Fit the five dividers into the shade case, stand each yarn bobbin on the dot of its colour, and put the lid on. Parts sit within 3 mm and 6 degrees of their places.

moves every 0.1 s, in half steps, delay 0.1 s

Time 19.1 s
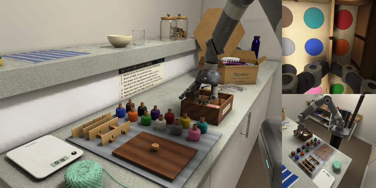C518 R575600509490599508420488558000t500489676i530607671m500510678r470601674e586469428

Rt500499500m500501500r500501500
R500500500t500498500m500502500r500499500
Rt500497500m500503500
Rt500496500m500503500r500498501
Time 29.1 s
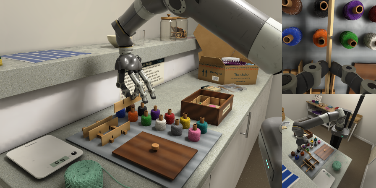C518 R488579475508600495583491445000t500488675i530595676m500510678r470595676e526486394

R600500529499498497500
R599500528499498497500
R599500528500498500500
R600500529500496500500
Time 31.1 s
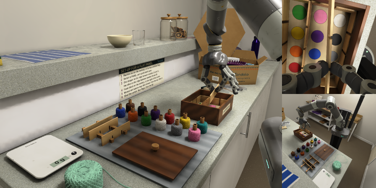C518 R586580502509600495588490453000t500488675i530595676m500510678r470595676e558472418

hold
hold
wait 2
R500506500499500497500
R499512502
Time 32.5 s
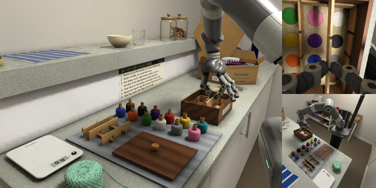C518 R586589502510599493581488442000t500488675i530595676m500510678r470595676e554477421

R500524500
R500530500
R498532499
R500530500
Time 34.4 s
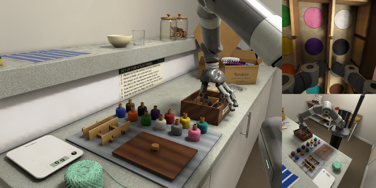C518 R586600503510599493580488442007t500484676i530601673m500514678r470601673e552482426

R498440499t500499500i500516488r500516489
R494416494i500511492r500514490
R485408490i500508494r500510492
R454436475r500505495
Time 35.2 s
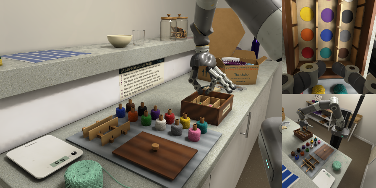C518 R567580493510599494580489442009t500483676i530624657m500515678r470624657e551470409

R407506449
R405506448
R407506449499500502500
R407504449
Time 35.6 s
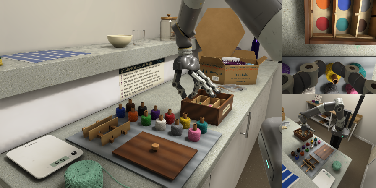C518 R546581482510599494580489442009t500483676i530624657m500515678r470625656e544469398

R407504449
R406506451
R406506451
R407506449
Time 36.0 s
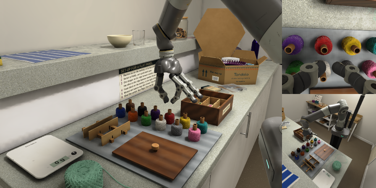C518 R525582471509599494580489442009t500483676i530624657m500515678r470625656e538470389

R407504449
R407504449
R407506449501500503500
R407506449
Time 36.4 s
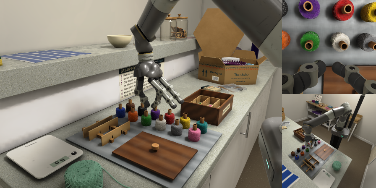C518 R504583459509599494580489442009t500483676i530624657m500515678r470625656e532474381

R407504449
R406504451
R412506452
R430504461
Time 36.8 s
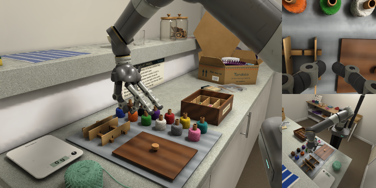C518 R482584448509599494580489441009t500483676i530624657m500515678r470625656e526479375

R447502471
R472502484
hold
hold
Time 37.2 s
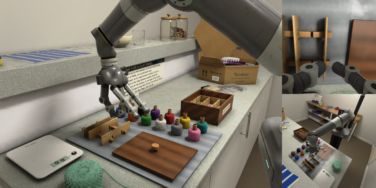C518 R473585443509599494580490441009t500483676i530624657m500515678r470625656e522483372

hold
hold
hold
R502522501
R501544503
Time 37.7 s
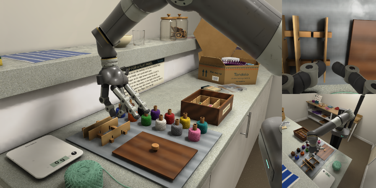C518 R473585443508599494581490442009t500483676i530624657m500515678r470625656e523483372

R499558502
R500560500
R501550498
R500532500
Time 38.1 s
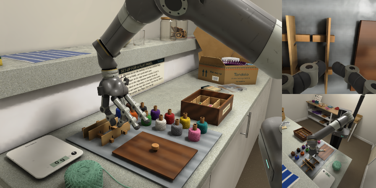C518 R473597443508599494580490442009t500483676i530624657m500515678r470625656e519488373

R500516500
hold
hold
Rt500504500m500495500
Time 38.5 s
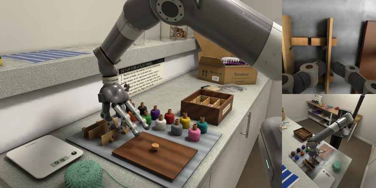C518 R473601443508599494580490442009t500483676i530624657m500515678r470625656e518490374

Rt500505500
Rm500495500
Rt500505500m500494500
Rt500501499m500497498r500500501
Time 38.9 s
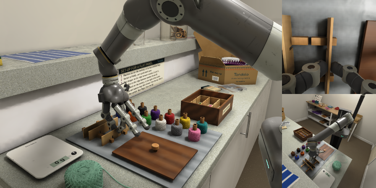C518 R473601443508599494581490442002t500486676i530624657m500511679r470625656e518490374

Rt500504498i500498502m500491496r500497503
Rt500508496i500494505m500486493r500493506
Rt500509496i500492507r500493506
R500496500t500510496i500492506m500486494r500492506
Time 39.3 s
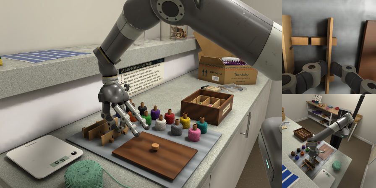C518 R473601443508599494581490442000t500487676i530622659m500510678r470622659e518490374

R500474500t500509496i500492506r500492506
R500448500i500492506r500492506
R503424502i500492505r500492505
R507412504i500492505r500492505
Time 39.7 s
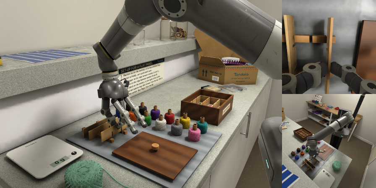C518 R473595443508600494581490442000t500487675i530613667m500509678r470613666e519488373

R515424510r500492505
R520446513i500494504r500492505
R513474509i500494503r500492505
hold
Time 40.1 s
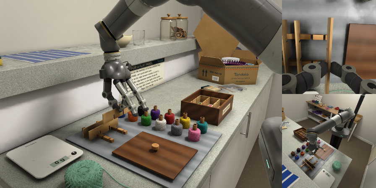C518 R476579445508600494581490442000t500487675i530605672m500509678r470604672e525480373

R500500500
Ri500497501r500499500
R505500503i500496502
R525500516500492500500
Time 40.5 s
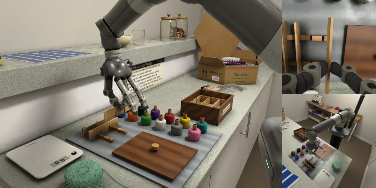C518 R476578445508599494581490442000t500487675i530599675m500509678r470598675e525480373

R548500533500482500500i500497501r500498501
R571502548500474500500
R584502554500470500500
R588500555500470500500
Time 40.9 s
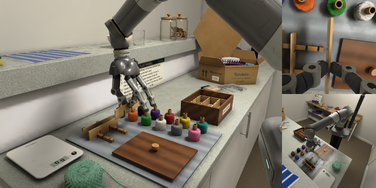C518 R486578452509599495587490452000t500487675i530595676m500509678r470597676e529476376

R587500557500470500500
R589502558500468500500
R589502558500468500500
R587500557501470498500
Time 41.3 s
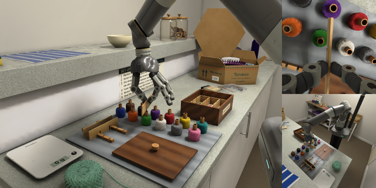C518 R506579465509600497596490475000t500487675i530595676m500509678r470596676e536470384

R587500557501470498500
R589502558500468500500
R589502558500468500500
R589500558500470500500
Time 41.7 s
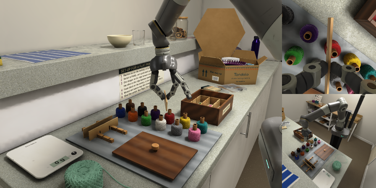C518 R526579477510600500600490499000t500487675i530595676m500509678r470596676e544467392

R587500557501470498500
R587500557501468498500
R589500558500468500500
R589500558502470501500
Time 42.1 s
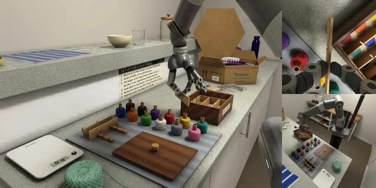C518 R546579490510599502597490524000t500487675i530595676m500509678r470596676e551466402

R589502558502470501500
R587502557500468500500
R589500558501468498500
R587500557503470499500
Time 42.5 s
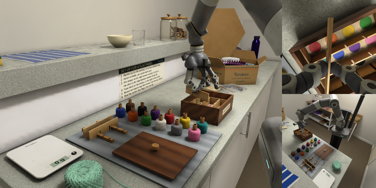C518 R566580503509600504588490547000t500487675i530595676m500509678r470596676e560467412

R584500554502470501500
R569502545500476500500
R550502533500482500500
R525500516
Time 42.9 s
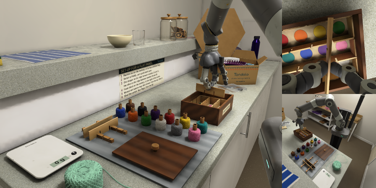C518 R585580515507600506576491565000t500487675i530595676m500509678r470596676e569469422

hold
hold
hold
hold
